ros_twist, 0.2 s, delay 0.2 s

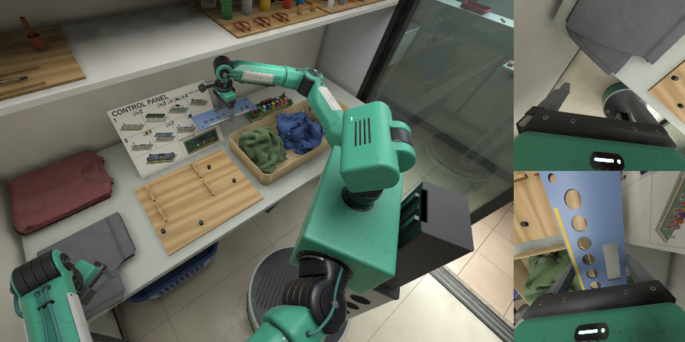R 630 -360 1036, 0 0 -100, 86 -51 0, 93. L 584 443 1021, 1 0 -100, 0 -100 0, 110. Base. Camera 180 417 1752, 20 -59 -78, -91 -40 6

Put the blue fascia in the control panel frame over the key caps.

right_twist: {linear: {x: -0.049, y: -0.235, z: -0.002}, angular: {x: 0.00, y: 0.00, z: 0.00}}
right_gripper: {position: 0.083}
left_twist: {linear: {x: 0.000, y: -0.002, z: 0.001}, angular: {x: 0.00, y: 0.00, z: 0.00}}
left_gripper: {position: 0.110}
cmd_vel: {linear: {x: 0.000, y: 0.000}, angular: {z: 0.00}}
